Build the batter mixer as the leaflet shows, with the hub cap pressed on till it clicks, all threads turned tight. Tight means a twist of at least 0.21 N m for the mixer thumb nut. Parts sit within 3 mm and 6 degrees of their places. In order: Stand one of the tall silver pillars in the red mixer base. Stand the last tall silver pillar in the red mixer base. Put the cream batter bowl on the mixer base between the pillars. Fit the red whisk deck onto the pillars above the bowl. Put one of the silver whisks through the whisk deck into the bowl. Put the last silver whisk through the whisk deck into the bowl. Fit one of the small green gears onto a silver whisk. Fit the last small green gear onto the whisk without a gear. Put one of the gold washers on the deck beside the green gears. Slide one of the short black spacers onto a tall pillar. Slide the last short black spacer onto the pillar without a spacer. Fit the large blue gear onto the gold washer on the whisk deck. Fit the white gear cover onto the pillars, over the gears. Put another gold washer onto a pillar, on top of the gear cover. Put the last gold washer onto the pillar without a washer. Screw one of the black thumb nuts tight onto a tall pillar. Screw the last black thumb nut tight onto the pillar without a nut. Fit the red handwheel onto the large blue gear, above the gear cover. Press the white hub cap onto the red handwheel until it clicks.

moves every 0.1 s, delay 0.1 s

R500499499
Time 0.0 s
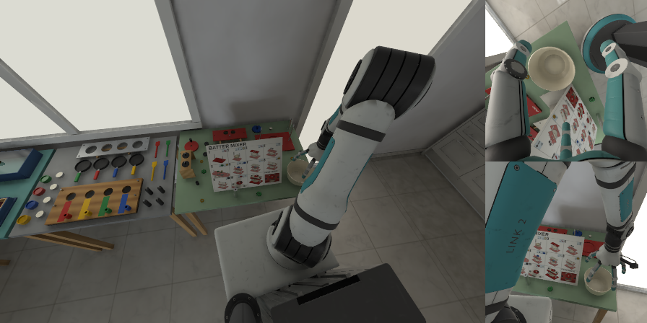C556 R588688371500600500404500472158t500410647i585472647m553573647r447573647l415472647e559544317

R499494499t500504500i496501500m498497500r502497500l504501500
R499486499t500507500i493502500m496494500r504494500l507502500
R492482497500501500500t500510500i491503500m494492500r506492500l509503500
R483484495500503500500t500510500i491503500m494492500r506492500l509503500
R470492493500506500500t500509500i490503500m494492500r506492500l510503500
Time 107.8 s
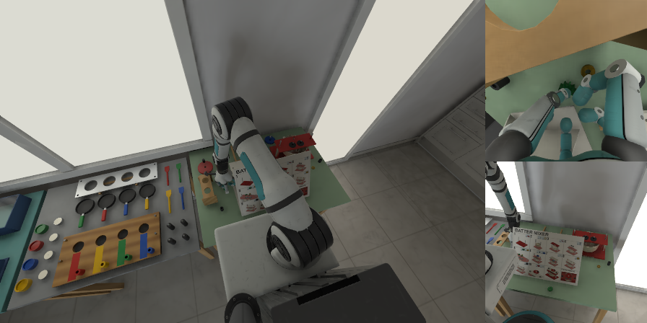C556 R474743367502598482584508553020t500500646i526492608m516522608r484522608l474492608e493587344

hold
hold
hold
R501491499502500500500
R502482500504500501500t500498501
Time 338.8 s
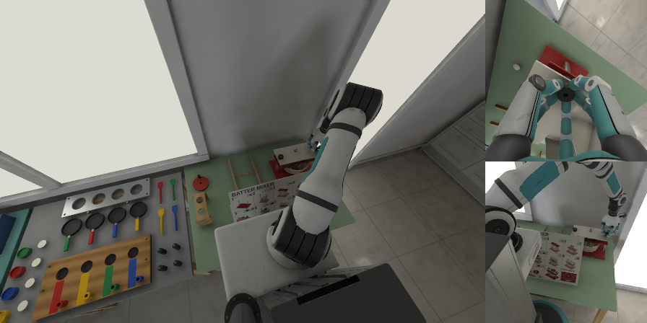C556 R607705409500600500475500403025t500479646i520493647m512516646r488516646l480494646e571575340

Rt500508496i488499495m492496496r506492495l514499494
Rt500507497i490499496m494497497r505493496l512499495
Rt500505498i493499497m495498498r503495497l509499496
Rt500502499i497500499m498499499r501498499l503500498
R499497499500499500500t500500499i500500499m501500500r500500499l500501500
R499498499500498500500i500500499r500501500l500500499
R499498499500496500500t500499500i500499500m500501500l500500499
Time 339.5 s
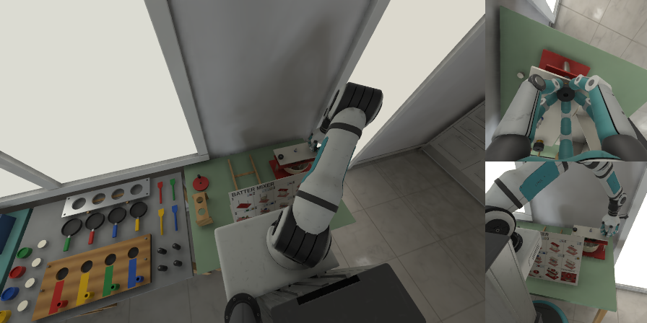C556 R607704409500600500472500404028t500478647i521493647m513517647r487517646l478493647e571575341

R499498499500490500500t500499500i500499500m500501500r500501500l499499500
R499498499500481500500t500497500i502499500m501502500r498502500l497499500
R499499499501466500500t500497500i503498499m502502499r498503499
R499499498501453500500r498502500
R500499498500447500500r499502500
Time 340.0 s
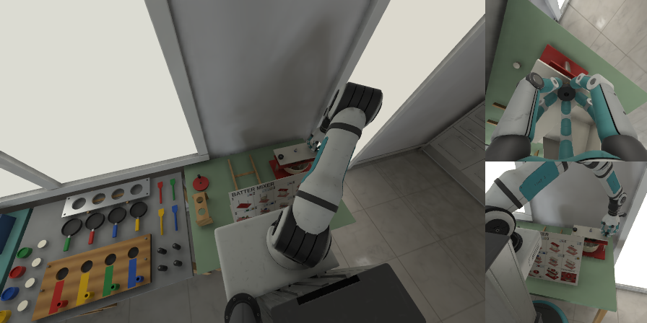C556 R607704409500600500510500401033t500474647i524492646m514519646r486519646l476492646e571574340

R500499498500445500500i501500500m501501500
R499499499500445500500m501501501r499501500
R499499499500445500500
R499499499500445500500
R500499498500446500500
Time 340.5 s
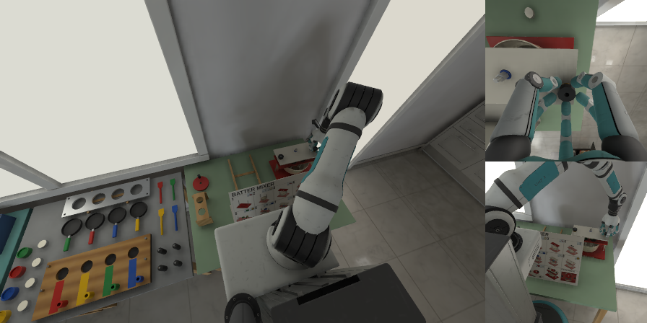C556 R607704409500600500589500455036t500474647i525492646m516521647r485521646l475492646e571575341

R500499498500446500500
R499499499500445500500
R499499499500445500500
R499499499500445500500
R500499499500445500500
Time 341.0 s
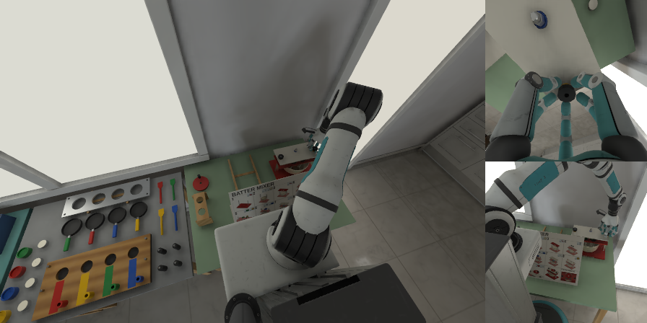C556 R607704409500600500586500552037t500474647i525492646m516521647r484521646l475492646e571575341

R500498499500446500500
R499498499500446500500
R499499499500445500500
R499499499500445500500
R500499498500445500500
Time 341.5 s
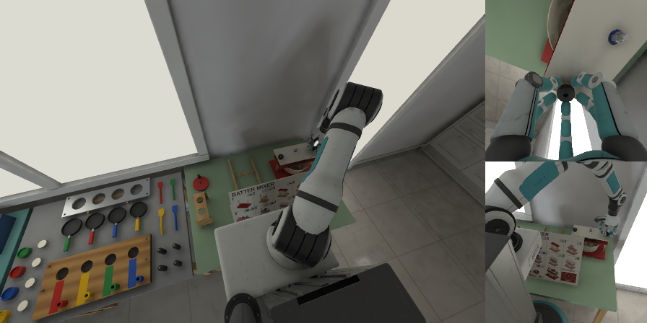C556 R607704409500600500502500600037t500474647i525492646m516521647r484521646l475492646e571575341

R500498498500445500500
R499499499500445500500
R499499499500446500500
R499499499500446500500
R500498499500445500500
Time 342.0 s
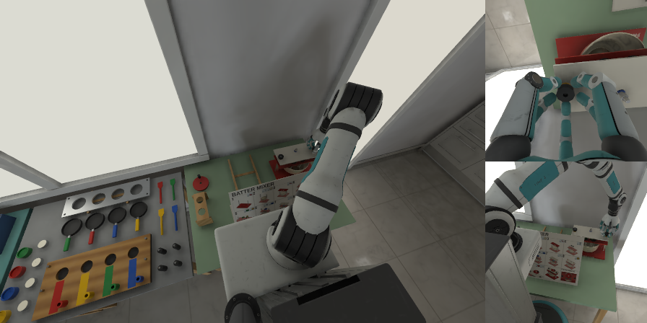C556 R607704409500600500417500556037t500474647i525492646m516521647r484521646l475492646e571575341

R500499499500445500500
R499499499501445500500
R499499499501445500500
R499498498500445500500
R500499498500448500500
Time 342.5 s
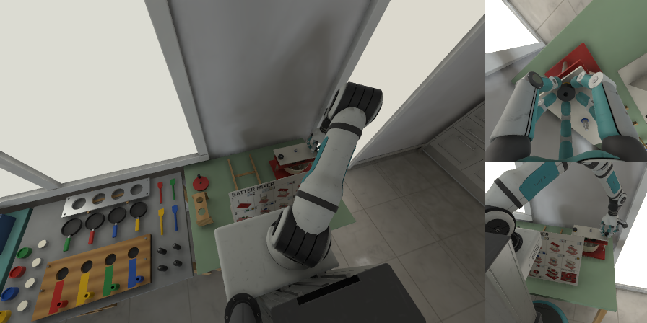C556 R607704409500600500409500459037t500474647i525492646m516521647r484521646l475492646e571575341

R500499499500462500500
R500500499500479500500
R499500499500491500500
hold
hold
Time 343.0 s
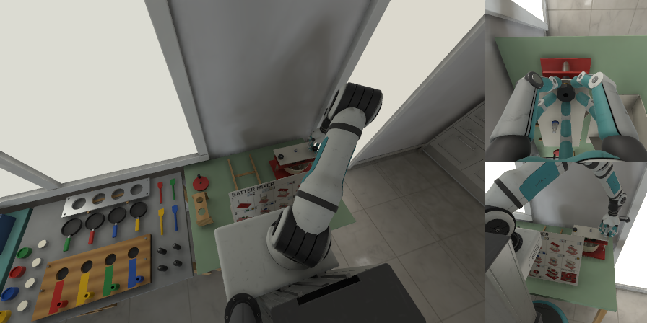C556 R607705409500600500439500421037t500474647i525492646m516521647r484521646l475492646e571575341

R499498499501501500500t500502500i499500500m499499500r501499500l501500500
R499498499500506500500t500505500i496501500m497496500r503497500l504501500
R500499498500524500500t500505500i493502500
R500500498500542500500t500505500i496501500m496496500r503497500l504501500
R499499498500551500500t500499499i496502500m496496499r502496500l504501500
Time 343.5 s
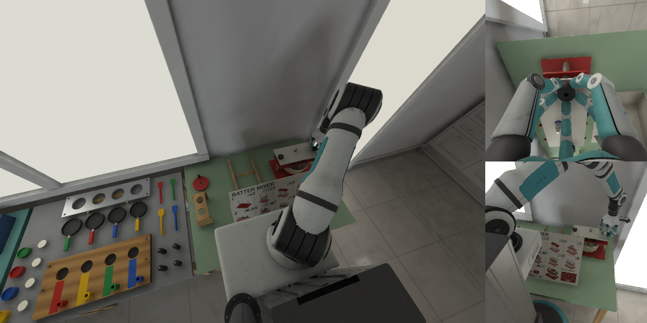C556 R607705409500600500422500438030t500478647i522492647m514518647r487519646l478493646e571575341

R499498499500553500500i501500500m497497500r502496500l500499500
R499499499500554500500t500504498i496502498m498497498r501498498l504501498
R499499499500554500500t500509497i491503495m494493495r504494495l509502495
R500499499500554500500t500512496i486505493m491489492r507490493l514504493
R500498499500553500500r508489494l514504493
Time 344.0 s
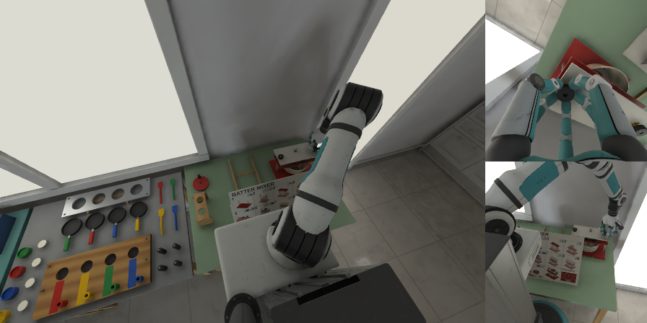C556 R607705409500600500405500530026t500479646i520493646m512516646r488517646l478494646e571575341

R499498499500553500500l514503493
R499498499500554500500m491489493
R499498498500554500500t500510495
R499498498500554500500
R499498498500553500500
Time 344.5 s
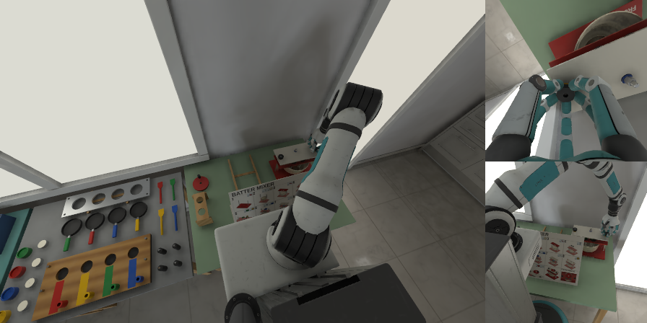C556 R607705409500600500472500596025t500480646i519494646m512516646r488517646l479495646e571575340

R499498498500553500500
R499498498500554500500
R499498498500554500500
R499498498500554500500t500510495i488503494m490490492l514501493
R499498498500553500500
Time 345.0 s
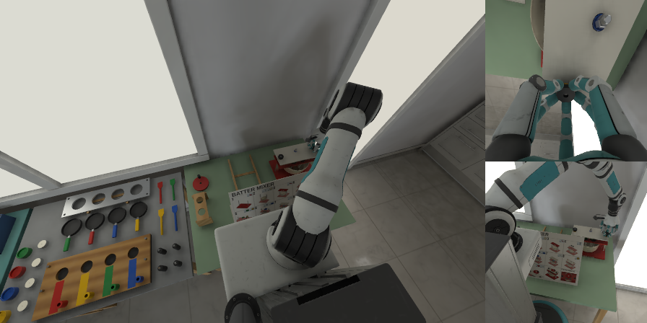C556 R607705409500600500564500577025t500480646i520494646m512516646r488517646l479495646e571575340

R499498498500553500500
R499498498500554500500
R499498498500554500500
R499498498500554500500
R499498498500554500500
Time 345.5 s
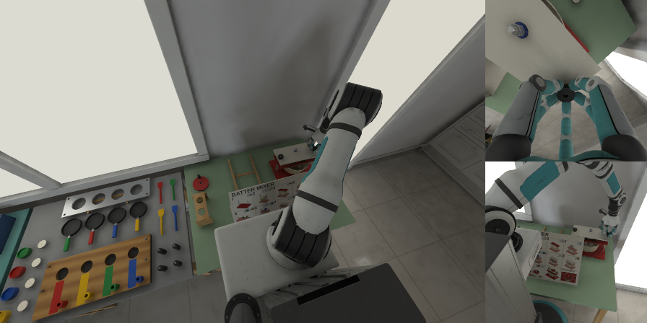C556 R607705409500600500599500489025t500480646i520494646m512516646r488517646l479495646e571575341

R499498498501553500500
R498498498501553500500
R498498498500554500500
R498498498500554500500t500511495m490490493l513502494
R498497498500553500500
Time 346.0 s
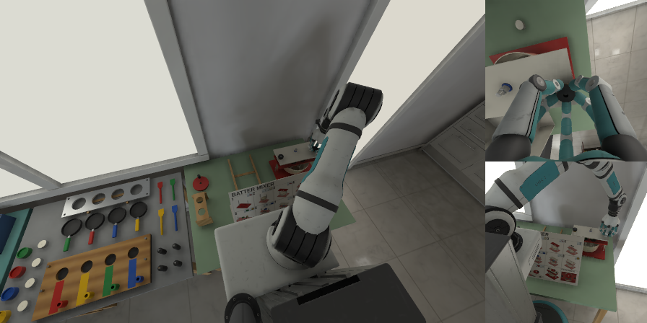C556 R607705409500600500546500411025t500480646i520494646m512516646r488517646l479495646e571575341

R498497498500553500500
R499498498500550500500
R498498499500532500500
R498497499500512500500
hold
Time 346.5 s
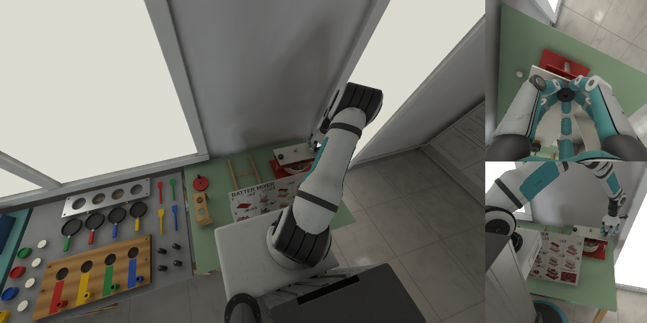C556 R607705409500600500471500404025t500480647i520494646m512516646r489517646l479495646e571575341

R499498499500500500500
Rt500512494m489491493r507490494
Rt500509495i491502495m492493495r506493495l510502495
R498497499500499500500t500503499i497501499m497498499r502497499l503501499
R498497499500498500500t500499500i501500500m501500500r499500500l499500500
R499498498500498500500
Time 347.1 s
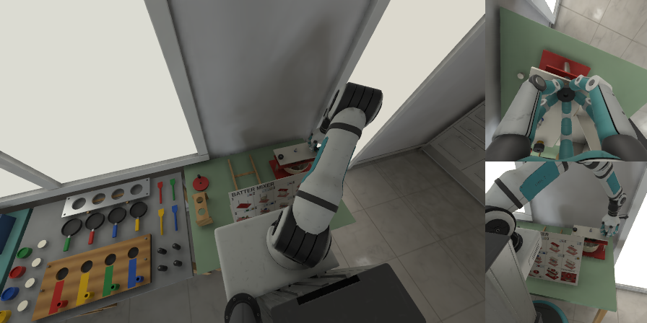C556 R607705409500600500471500404027t500479647i521494647m513517647r488518647l478495647e571575341

R499498498500496500500t500499500m500500499r500501500
R499498499500490500500i500500499m500501499r500501499l499499499
R499499499500481500500t500497500i502499500m501503500r499503500l497499500
R499499499500466500500t500496499i503498499m502504500r498503500
R499499499500453500500i503498499m502502500
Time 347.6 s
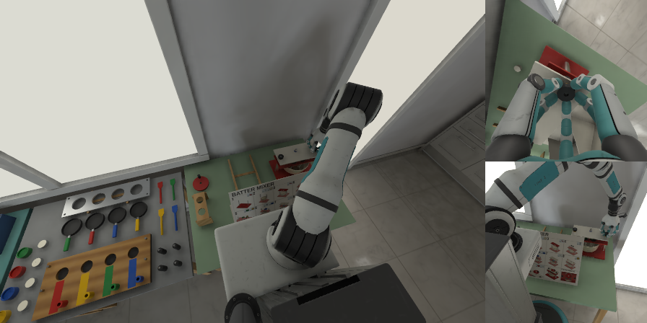C556 R607705409500600500500500400033t500475647i524493646m514519646r487520646l476494646e571575341

R499499499500447500500i501499500m501502500r499501500
R500499499500445500500r499500500l500499500
R500498499500445500500r499500500
R500498498500445500500l500499500
R499499498500445500500
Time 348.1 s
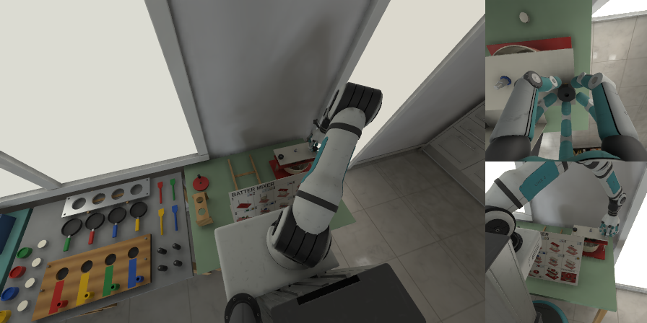C556 R607704409500600500584500446037t500473646i525492646m515521646r485521646l475493646e571575341

R499499499500445500500
R499499499500445501500
R500499499500445501500
R500499499500446500500
R500498499500446500500
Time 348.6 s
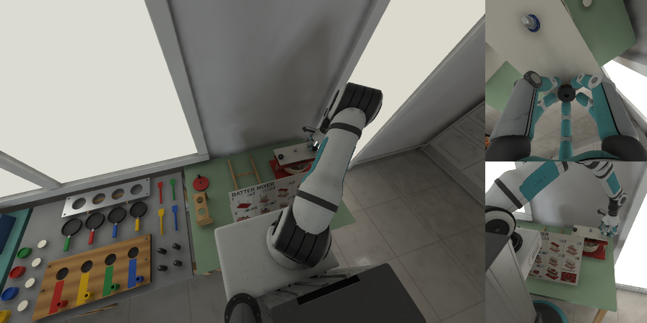C556 R607705409500600500591500542037t500473646i525492646m515521646r485521646l475493646e571575341

R499498499500445500500
R499499499501445500500
R499499499501445500500
R500499498500445500500
R500499498500445500500
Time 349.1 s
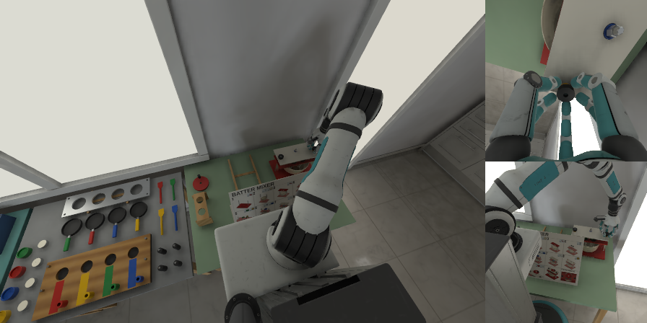C556 R607704409500600500512500599037t500473646i525492646m515521646r485521646l475493646e571575341

R499499499500445500500
R499499499500446500500
R499499499500446500500
R500499499500445500500
R500498499500445500500
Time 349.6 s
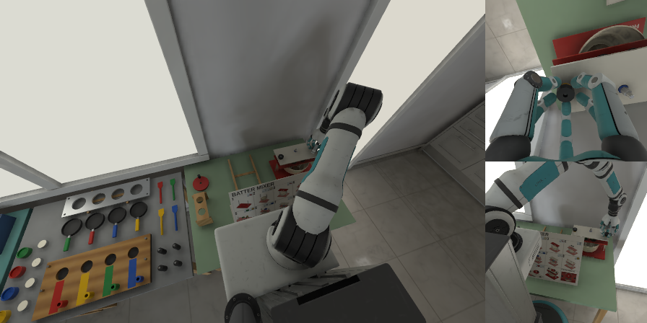C556 R607705409500600500423500564037t500473646i525492646m515521646r485521646l475493646e571575341

R499498498501445500500
R499498499501445500500
R499499499500445499500
R499499499500445499500
R499499499500445500500
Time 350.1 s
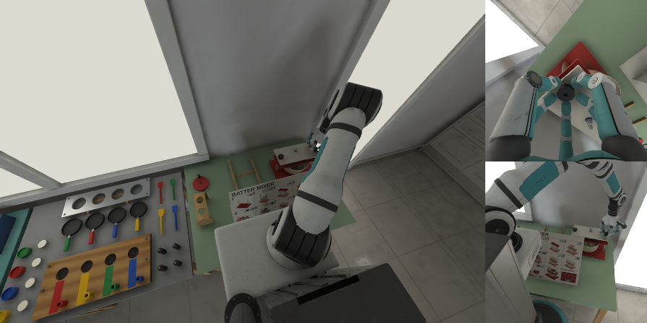C556 R607704409500600500405500468037t500473646i525492646m515521646r485521646l475493646e571575341

R500499498500448500500
R500500498500462500500
R500500499500479500500
R499499499500491500500
hold
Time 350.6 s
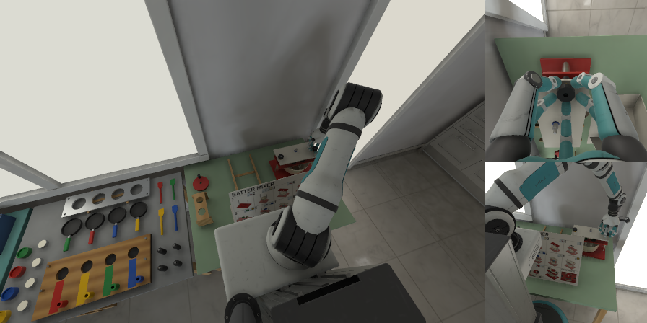C556 R607705409500600499439500421037t500473646i525492646m515521646r485521646l475493646e571575341

hold
hold
R500499499501501500500t500501500i499500500m499499500r501499500l501500500
R500499499501506500500t500504500i496501500m497496500r503496500l504501500
R499499498500524500500t500508500
R499499498500542500500t500504500i496501500m497496500r503496500l504501500
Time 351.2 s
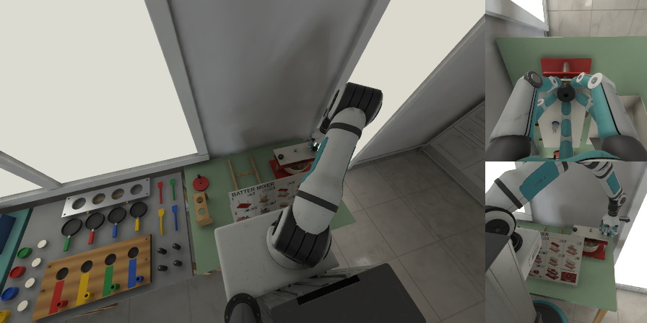C556 R607705409500600500433500426032t500476646i523493646m514519647r486519647l477493646e571575341

R499499499500551500500t500499500i495501500m497496500r503496500l505501500
R499499499500553500500t500501500i499501500m499499500r500499500l501500500
R499499499500554500500t500505498i495502497m496496497r503495497l506501497
R500499499500554500500t500510496i489504494m493492494r506491494l511503494
R500499498500554500500t500511495i486504492m491489492r508488492l514504492
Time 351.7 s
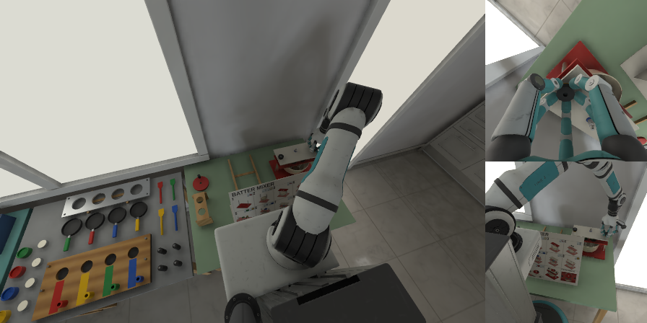C556 R607705409500600500401500510026t500478647i521493647m513516647r488517647l479494647e571575341

R500498498500553500500i487504493l514503493
R500498498500553500500i488503494
R499498498500554500500
R499498498500554500500
R499498498500553500500
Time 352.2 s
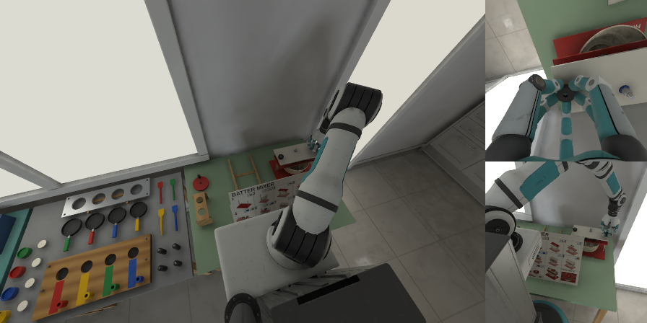C556 R607705409500600500454500589025t500479646i520494646m512516646r488517646l479495646e571575341

R499498498500553500500
R499498498500554500500
R499498498500554500500
R499498497500554500500
R499498497500553500500
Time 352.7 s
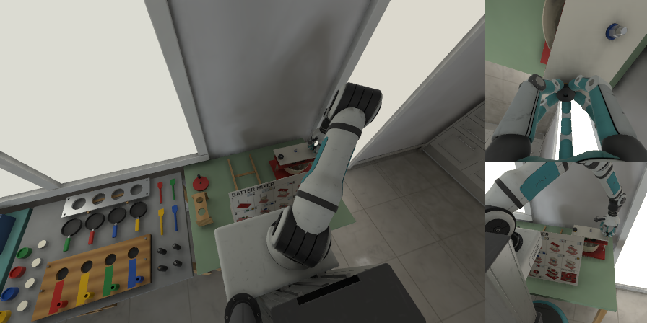C556 R607705409500600500548500588025t500479646i520494646m512516646r488517646l479495646e571575341

R499498498500553500500
R499498498500554500500
R499498498500554500500
R498498498500553500500m490491493r508489493l513501493
R498498498501553500500
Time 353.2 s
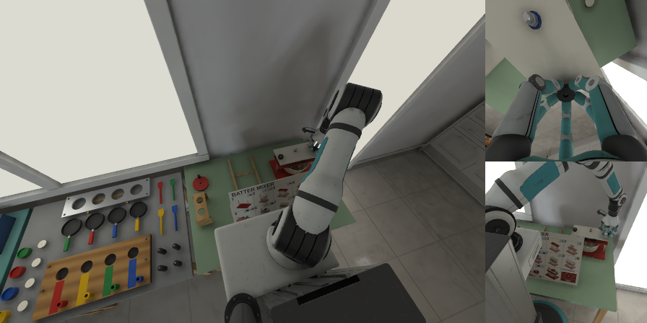C556 R607705409500600500600500509025t500479646i520494646m513516646r489517646l479495646e571575341

R498498498501554500500
R498497498500554500500
R499497498500554500500
R499498498500553500500
R498497499500553500500
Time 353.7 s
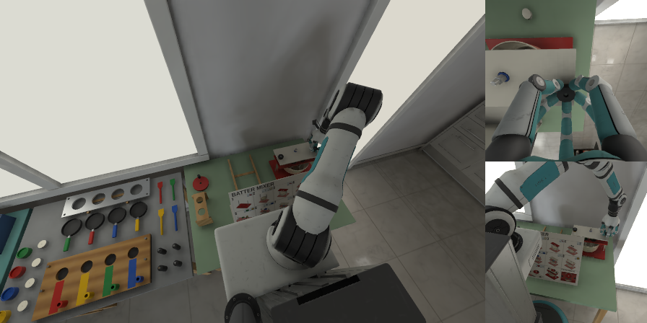C556 R607705409500600500562500422025t500479646i520494646m512516646r489517646l480495646e571575340

R498497499500554500500
R499497499500554500500
R499497499500550500500
R499497499500532500500
hold
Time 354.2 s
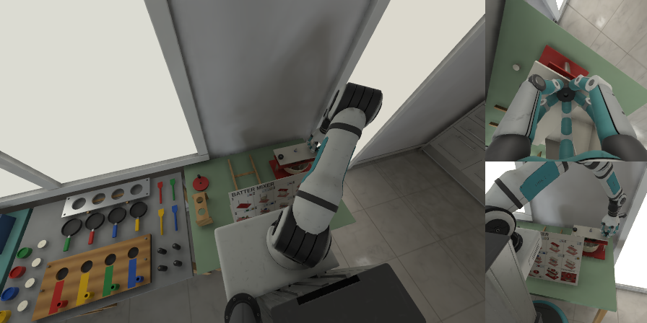C556 R607705409500600500475500403025t500479646i520494646m512516646r489517646l479495646e571575341

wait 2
R499497499500500500500
Rt500508496i491502496m492493495r506492495l510501496
Rt500503499i497501499m497498499r502497499l503500499
R499497499500499500500t500499500i501500500m500501500r500501500l499500500
R499498499500498500500
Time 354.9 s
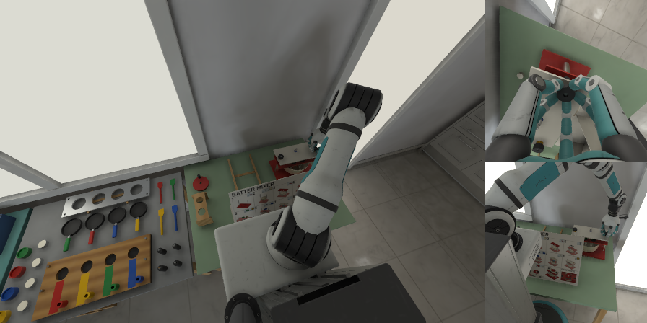C556 R607705409500600500471500404027t500478647i521494647m513517647r488518647l478495647e571575341

R499498499500496500500t500499499m500500499r500500499
R499498498500490500500i500499499m500500499r499500499l499499499
R499498498500481500500t500497500i502499500m502502500r498502500l497499500
R499499499500466500500t500497500i503498499m502503500r498503500
R499499499500453500500m501502500r499502500l499499500
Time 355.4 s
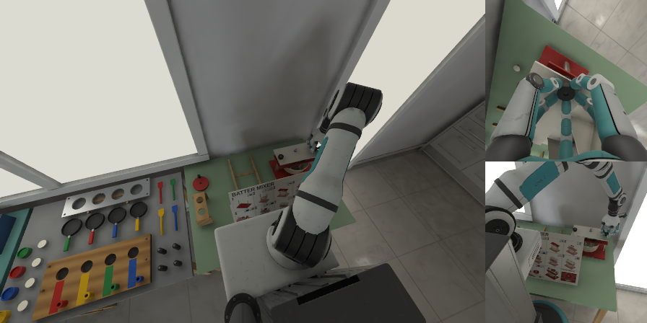C556 R607705409500600500501500400033t500475646i524493646m515519646r486520646l476494646e571575341

R499499499500447500500i501499500m501502500r499502500l500499500
R500499499501446500500r499501500l500499500
R500499498500445500500
R500499498500445500500l499499500
R499499499500445500500m500501500r499500500
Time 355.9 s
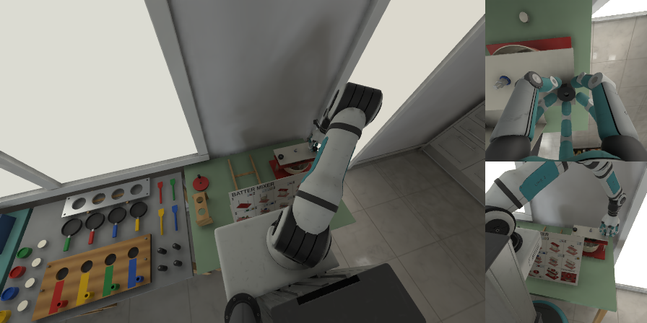C556 R607705409500600500584500446036t500474646i525492646m516521646r485521646l476493646e571575341

R499499499500445500500
R499499498500445500500
R500499498500446500500
R500499499500446500500
R499499499500445500500
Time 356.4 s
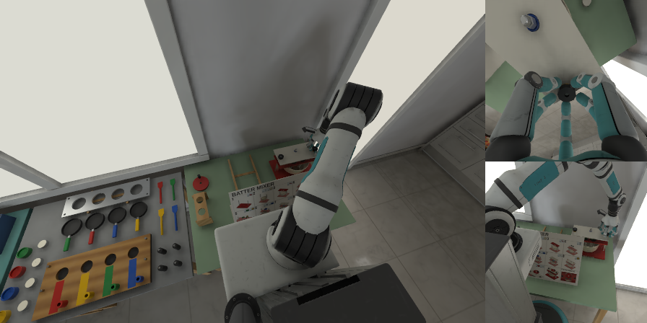C556 R607705409500600500591500542036t500474646i525492646m516521646r485521646l475492646e571575341

R499499499500445500500
R499498499500445500500
R500498499500446500500
R500499499500446500500
R499499498500445500500
